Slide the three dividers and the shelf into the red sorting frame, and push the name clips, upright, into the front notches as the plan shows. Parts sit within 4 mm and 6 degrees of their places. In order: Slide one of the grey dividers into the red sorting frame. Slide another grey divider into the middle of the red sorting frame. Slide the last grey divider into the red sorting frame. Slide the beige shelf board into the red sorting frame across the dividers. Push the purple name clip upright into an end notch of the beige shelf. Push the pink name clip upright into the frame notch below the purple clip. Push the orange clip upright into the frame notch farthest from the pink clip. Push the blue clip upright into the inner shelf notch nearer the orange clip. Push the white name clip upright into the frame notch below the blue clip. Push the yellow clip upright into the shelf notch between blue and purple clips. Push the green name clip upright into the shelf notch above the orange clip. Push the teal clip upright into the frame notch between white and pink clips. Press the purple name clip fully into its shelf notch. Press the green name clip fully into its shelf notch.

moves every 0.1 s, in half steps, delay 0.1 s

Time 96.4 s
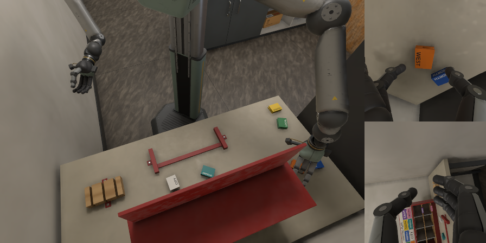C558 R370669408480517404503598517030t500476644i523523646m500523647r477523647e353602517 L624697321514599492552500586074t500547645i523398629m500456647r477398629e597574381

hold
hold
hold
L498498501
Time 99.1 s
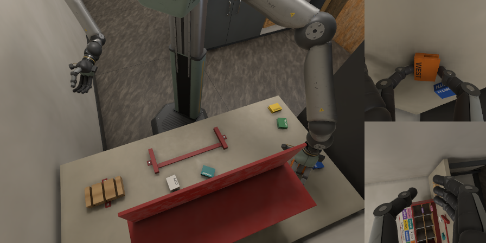C558 R370669408480517404503598517030t500476644i523523646m500523647r477523647e353602517 L624707320515599491552500586040t500531645i523398630m500473647r477398629e592582377

L482442505503520501500t500491498i500506505m500514496r500506505
L463442511505538502500i500506505r500506505
L442462516506558503500i500507505r500506505
L431486520509574504500i500507505r500507505
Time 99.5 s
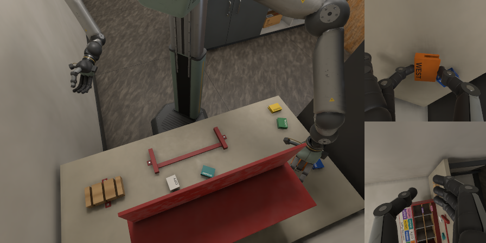C558 R370669408480517404503598517030t500476644i523523646m500523647r477523647e353602517 L620697321513599491564499577038t500530645i523405635m500475646r477404635e598573382

L427500520509580504500i500507504
L426502518506578506500i500506504
L427500520504578507500i500505503r500504502
L426500523503580505500t500491498i500505503r500504502
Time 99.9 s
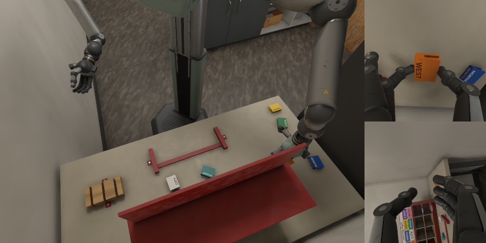C558 R370669408480517404503598517030t500476644i523523646m500523647r477523647e353602517 L604696325505600492595498530038t500530645i523413641m500475646r477411640e600570385

L426500523500580504500i500502501r500505503
L425500521501580506500i500502501r500505503
L427500520498578505500
L424500519497580506500
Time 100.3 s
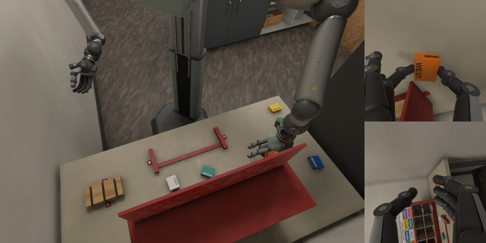C558 R370669409480517404503598517030t500476644i523523646m500523647r477523647e353602517 L586696330496600493593502464038t500530645i523417643m500475646r477417643e601569385

L425500521495580507500
L425502521493580508500
L429508521490576508500
L439516518489566506500
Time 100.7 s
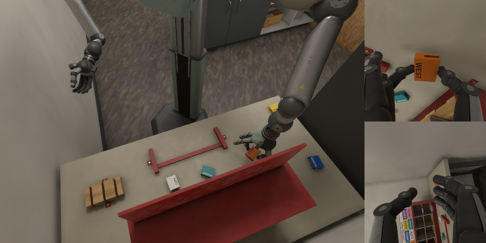C558 R370669408480517404503598517030t500476644i523523646m500523647r477523647e353602517 L570697334487599494557502418038t500530645i523417643m500475646r477419644e600570385

L463528511495540503500
L487536505498514501500e483520477
L499526503e487510484
L500506500498500501500
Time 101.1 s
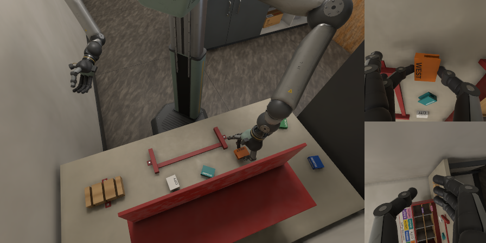C558 R369669409480517404503598517030t500476644i523523646m500523647r477523647e353602517 L563703336484599495534501406038t500530645i523417643m500475646r477419644e598573382

hold
hold
hold
L501504502
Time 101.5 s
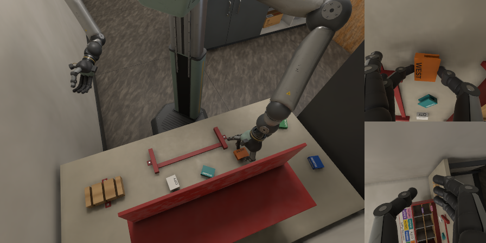C558 R370669409480517404503598517030t500476644i523523646m500523647r477523647e354602517 L563704335483598494534500406038t500530645i523417643m500475646r477419644e597573381

L501512502
L499514503502500499500
L499512503
L499506503
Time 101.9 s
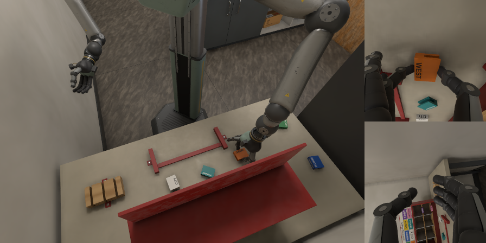C558 R370669408480517404503598517030t500476644i523523646m500523647r477523647e354602517 L563706335484599495534500406038t500530645i523417643m500475646r477419644e596574380

hold
hold
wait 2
L501500502t500495499m500507498
Lt500499500m500501500
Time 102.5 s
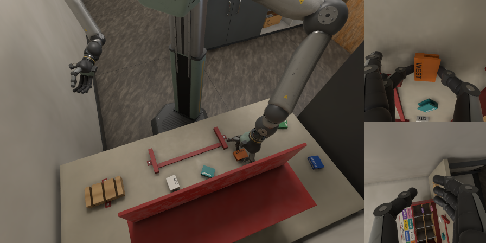C558 R370669409480517404503598517030t500476644i523523646m500523647r477523647e354602517 L563707335484599495534501406038t500530645i523417643m500475646r477419644e596575380

Lt500501500m500499500
hold
Lt500501500m500499500
Lt500502500
Lt500506500i500499499m500495500r500499499
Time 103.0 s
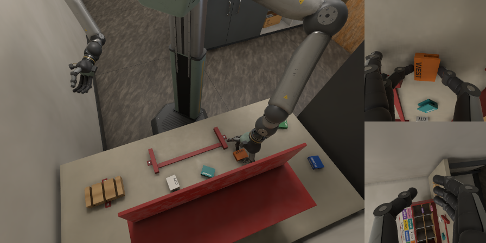C558 R370669408480517404503598517030t500476644i523523646m500523647r477523647e354602517 L563708335484599495534501406042t500532645i523417643m500472647r477419644e595575380

Lt500509500i500490494m500491500r500489493
Lt500511500i500487492m500488500r500487492
L498496501t500512500i500485489m500487500r500487491
L498478501499498498500i500491493r500488491
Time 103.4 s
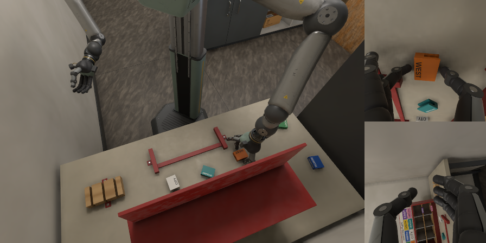C558 R370669408480517404503598517030t500476644i523523646m500523647r477523647e354602517 L563707335484599495534501406057t500539645i523409639m500465647r477411639e595575380

L499460503497492499500t500505500i500493494m500494500r500491493
L498458508493472495500i500493494r500494495
L495470512489448492500
L494482515485438494500i500497497r500499499
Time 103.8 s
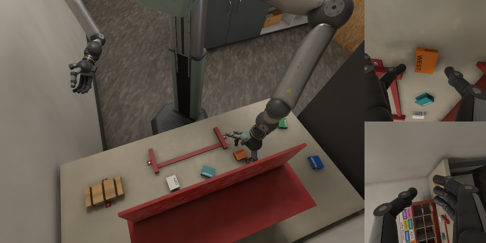C558 R370669408480517404503598517030t500476644i523523646m500523647r477523647e354602517 L563701336488599489548496412074t500547645i523399631m500455647r477399630e600571384

L493490513484436495500r500497497
L493494513481436499500i500499499
L492496514478436501500i500497497
L495496516477436504500
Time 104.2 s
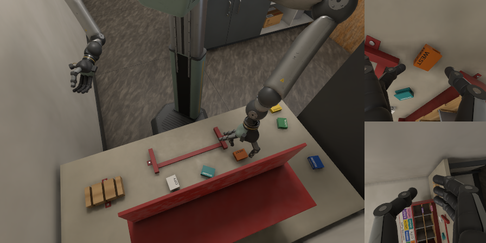C558 R370669409480517404503598517030t500476644i523523646m500523647r477523647e354602517 L562699338498597475579486441074t500547645i523400631m500455647r477400631e601569386

L494494515476438506500i500497497
L494494515475440509500
L493496513472442511500
L494496515469442515500
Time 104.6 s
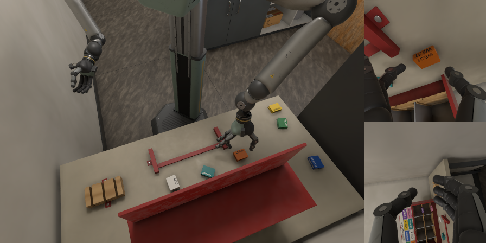C558 R370669409480517404503598517030t500476644i523523646m500523647r477523647e354602517 L561698340509591459598484486074t500547645i523399631m500455647r477400631e601571385

L496496514469446515500
L497496511475456512500
L498496508481470511500
L498498505489484506500
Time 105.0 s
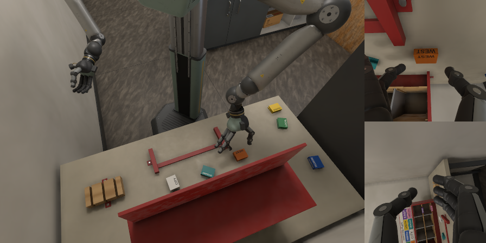C558 R370669409480517404503598517030t500476644i523523646m500523647r477523647e354602517 L560697342519582446596496528074t500547645i523400631m500455647r477400631e599575383

hold
hold
hold
L503514496t500497500i500498498m500503500r500498498
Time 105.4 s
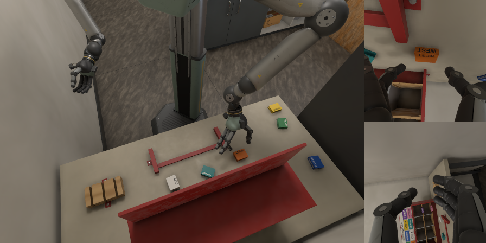C558 R370669409480517404503598517030t500476644i523523646m500523647r477523647e354602517 L560697342521580444594500535074t500547645i523400631m500455647r477400631e598576383

L505530493t500496500m500505500e483516482
L503538494500502500500t500496500
L501534493t500496500m500505500
L503532501t500496500m500505500
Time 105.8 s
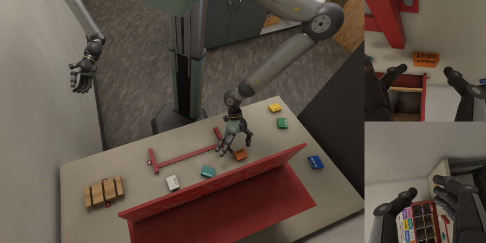C558 R370669408480517404503598517030t500476644i523523646m500523647r477523647e354602517 L560703341520580443594500534067t500544645i523400632m500459647r477400632e594580380

L501526502t500496500m500505500
L502514504t500495500m500505500
Lt500495500m500505500
Lt500495500m500505500
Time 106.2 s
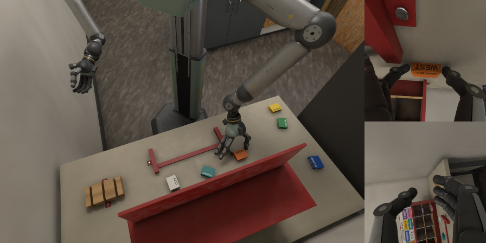C558 R370669409480517404503598517030t500476644i523523646m500523647r477523647e354602517 L561708340520580443594500534058t500540645i523400632m500464647r477400632e593583378

Lt500495500m500505500
Lt500498499m500503499
L501494502t500495499i500499499m500509498r500499499
L501476502t500492499i500502502m500514497r500502502
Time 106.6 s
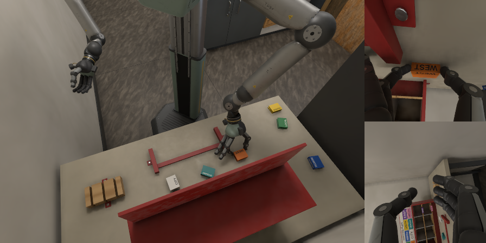C558 R370669409480517404503598517030t500476644i523523646m500523647r477523647e354602517 L561708341520580443594500534053t500537645i523400632m500466647r477400632e593583378

L496454497t500491499i500506504m500514497r500506504
L486440478t500490498i500507505m500514497r500507505
L472440454i500506505r500506505
L458456425i500507504r500507504
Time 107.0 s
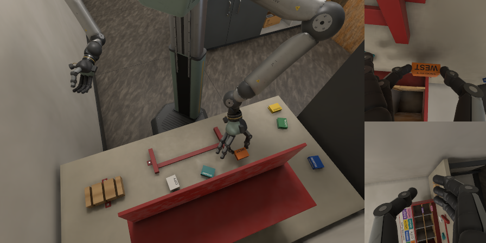C558 R370669409480517404503598517030t500476644i523523646m500523647r477523647e354602517 L559698337520580443594500534051t500537645i523407637m500468647r477407637e596578381

L456482412i500507504r500507504
L475496422500498500500i500506504r500506504
L502500449i500507504r500507504
L509498475
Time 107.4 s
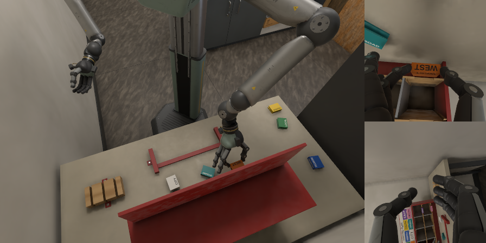C558 R369669408480518404503598517030t500476644i523523646m500523647r477523647e354602517 L552695320521580444594500535051t500536645i523414641m500468647r477414641e592579376

Li500503501r500503501
Li500502501r500502501
Li500502501r500502501
L500500500497502499500
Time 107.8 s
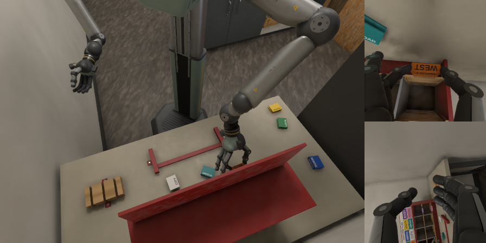C558 R370669409480517404503598517030t500476644i523523646m500523647r477523647e354602517 L553695318521580444594500535051t500536645i523419644m500468647r477419644e591579376

L507500487492510498500
L517500472485516494500
L521498463489512497500
L519496460
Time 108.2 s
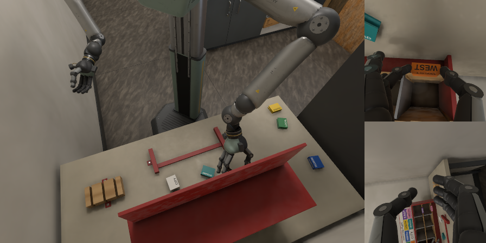C558 R369669408480517404503598517030t500476644i523523646m500523647r477523647e354602517 L555695314518576437596500527051t500536645i523420645m500468647r477421645e592579377

L515498462e492496490
L512498468
L509496484499500498500
L509498500
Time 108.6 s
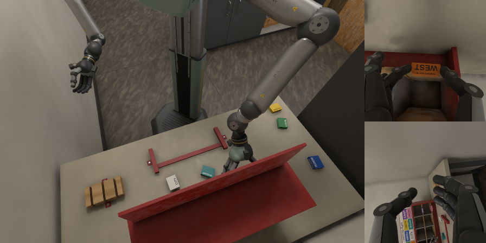C558 R370669408480517404503598517030t500476644i523523646m500523647r477523647e354602517 L558695306517575437596500527051t500536645i523421645m500468647r477421645e591579375

L506498499500494500500
L502498495500486500500
L501498493
hold
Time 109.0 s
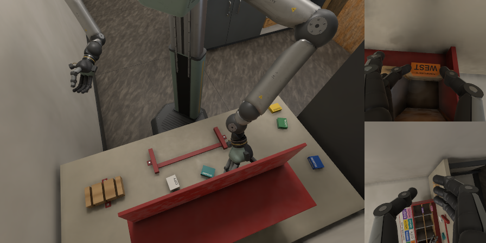C558 R370669409480517404503598517030t500476644i523523646m500523647r477523647e354602517 L558695305521575438595500532051t500536644i523421645m500467647r477421645e590579374

L502498499
hold
Lt500494499i500501500m500511498r500501500
Lt500498500m500504500
L502500499t500501500i500499500m500499500r500499500
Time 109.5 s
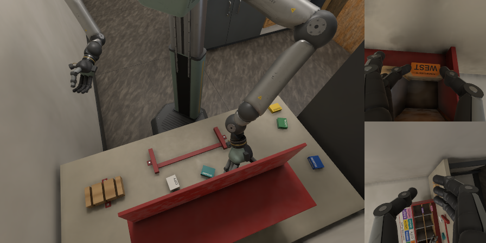C558 R370669409480517404503598517030t500476644i523523646m500523647r477523647e354602517 L558695305522575438595500533051t500536644i523421645m500467647r477421645e589580374

Li500499500r500499500
Lt500501500
Lt500502500m500500499
Lt500504500m500498500
Lt500509500i500493496m500493500r500493496
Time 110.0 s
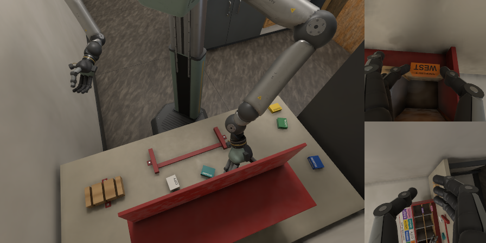C558 R369669409480517404503598517030t500476644i523523646m500523647r477523647e354602517 L558695305522575438595499533054t500536644i523420645m500465647r477420645e589580374

Lt500514500i500487492m500489500r500487493
Lt500515500i500483489m500492500r500483489
Lt500513500i500487491m500496500r500486489
Lt500509500i500489492r500492493
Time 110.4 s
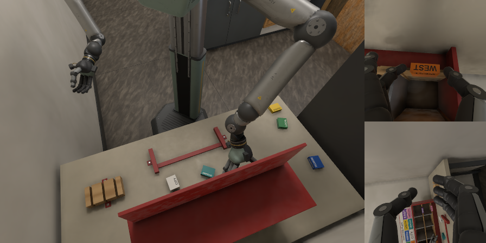C558 R369669409480517404503598517030t500476644i523523646m500523647r477523647e354602517 L558695305522575438595500533075t500548644i523407636m500455647r477407637e589580374

Lr500493494
Li500496496
Lt500498501i500498498m500501500r500493494
Lt500492501i500500499m500507500r500495496
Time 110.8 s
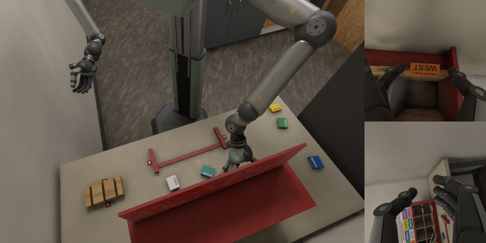C558 R370669409480517404503598517030t500476644i523523646m500523647r477523647e354602517 L558695305522575438595500533080t500553644i523398630m500455647r477403634e589580374

Lt500488500i500501501m500512499r500499499
Lt500487500i500505504m500514499r500504503
Lt500497500i500496496m500494500r500497497
Li500495496
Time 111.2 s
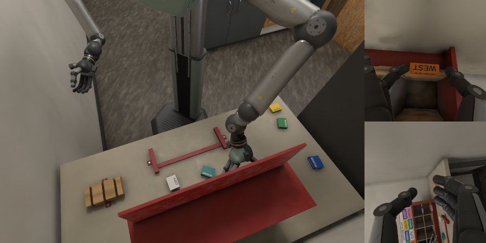C558 R370669409480517404503598517030t500476644i523523646m500523647r477523647e354602517 L559695305522575438594499533062t500545645i523403634m500465646r477403634e589580374

L498498501i500494495m500489500
L494498522t500502500m500495500
L488498548500498500500t500502500m500499500
L496496580503490505500t500501500
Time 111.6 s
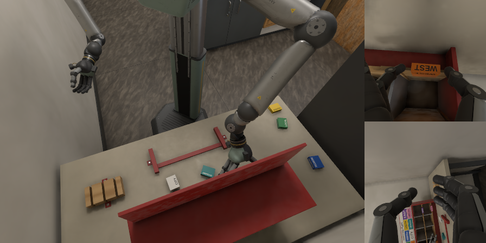C558 R369669408480517404503598517030t500476644i523523646m500523647r477523647e354602517 L558695306522575438594499533073t500546645i523397629m500455646r477398629e590580374

L514494600506480511500
L549492597510464515500
L580492584513452516500
L602494574515442515500
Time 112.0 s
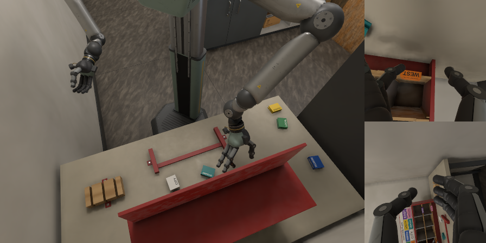C558 R370669409480517404503598517030t500476644i523523646m500523647r477523647e354602517 L561694325526579445588504547074t500546645i523397629m500455647r477397629e595576379

L610496563515440515500
L616498541513438511500
L619500521510440506500
L623502499510442501500
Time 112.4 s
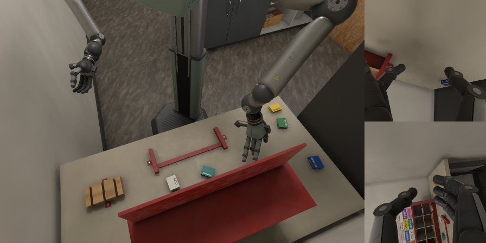C558 R370669409480517404503598517030t500476644i523523646m500523647r477523647e354602517 L588694339538588470555506584074t500546645i523397629m500455647r477397629e601569386

L625504479508444498500
L619508464505450497500
L617508456503454494500
L607506457502458492500
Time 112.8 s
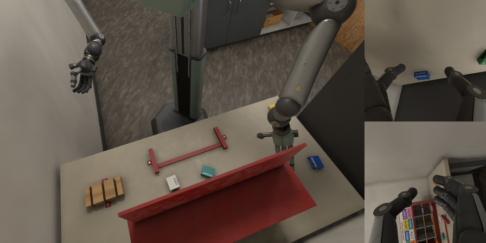C558 R370669409480517404503598517030t500476644i523523646m500523647r477523647e354602517 L612695335545589489522501598074t500546645i523397629m500455647r477397629e599571384

L595506461500462491500e452544454
L582504466500468491500
L563500470500478491500
L543500483499486494500
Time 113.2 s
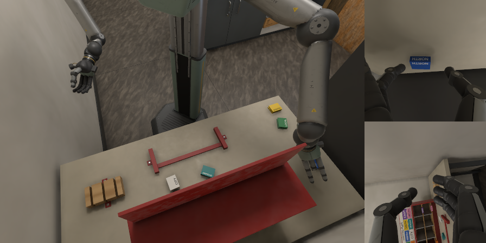C558 R370669408480517404503598517030t500476644i523523646m500523647r477523647e354602517 L633697326551586504492500600074t500546645i523397629m500455647r477397629e590581375

L519498494
L505496502499498498500
hold
hold
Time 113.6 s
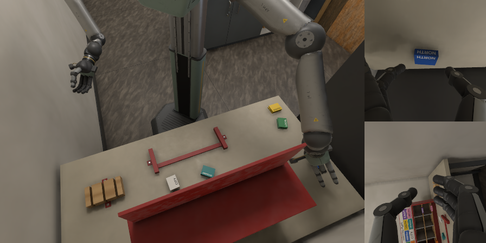C558 R370669408480517404503598517030t500476644i523523646m500523647r477523647e354602517 L639697324552585508485500599074t500546645i523397629m500455647r477397629e584586372

hold
L501512502500502500500t500497500m500504500
L505528504t500495500m500505500
L505534504500502500500m500505500
